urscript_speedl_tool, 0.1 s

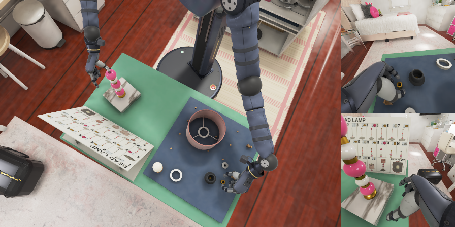R -335 1012 502, 44 82 -37, -64 0 -77, 59, tips 15 -4 125, 15 97 125, 6 43 75, -10 41 66, -22 39 59. L 249 1031 3, -49 86 13, 26 0 97, 18, tips 15 -23 125, 15 -70 126, 6 -43 75, -10 -40 66, -22 -39 59. Base. Camera 1081, 0 95 30, 100 0 0

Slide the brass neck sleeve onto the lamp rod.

speedl(in_tool([0.000, 0.000, 0.000, 0.00, 0.00, 0.00]), a=5) # right
rq_move(98) # right
set_thumb([0.000, 0.000, 0.000]) # right
set_index([0.000, 0.000, 0.000]) # right
set_middle([0.000, 0.000, 0.000]) # right
set_ring([0.000, 0.000, 0.000]) # right
set_little([0.000, 0.000, 0.000]) # right
speedl(in_tool([-0.029, -0.015, 0.061, 0.00, 0.00, 0.00]), a=5) # left
rq_move(208) # left
set_thumb([0.000, 0.000, 0.000]) # left
set_index([0.000, 0.000, 0.000]) # left
set_middle([0.000, 0.000, 0.000]) # left
set_ring([0.000, 0.000, 0.000]) # left
set_little([0.000, 0.000, 0.000]) # left
set_base([0.000, 0.000, 0.00])
